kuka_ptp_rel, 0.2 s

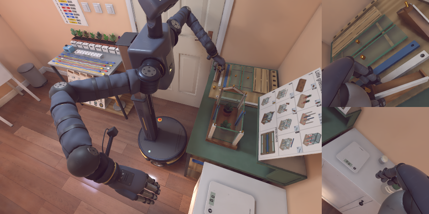R joints 75 144 -74 105 127 -65 -42, 161 -620 358, 0 0 -100, 100 0 0, 96, tips 15 -12 123, 21 106 124, 4 106 125, -13 107 122, -28 104 102. L joints 53 86 -91 117 32 -31 58, 423 388 65, 0 0 -100, -99 11 0, 13, tips 15 -32 124, 24 -60 126, 6 -60 125, -10 -40 61, -21 -40 55. Torso joints 775. Base. Camera 299 -697 913, -22 57 -79, 96 27 -8

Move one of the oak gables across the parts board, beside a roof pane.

L: PTP_REL {A1 0.16, A2 0.26, A3 0.19, A4 0.27, A5 0.62, A6 -0.18, A7 -0.52}
L: GRIP(0.0)
L: SET_ring({ring_x 0.1, ring_y -1.0, ring_z -2.2})
L: SET_little({little_x -0.5, little_y 0.0, little_z -2.1})
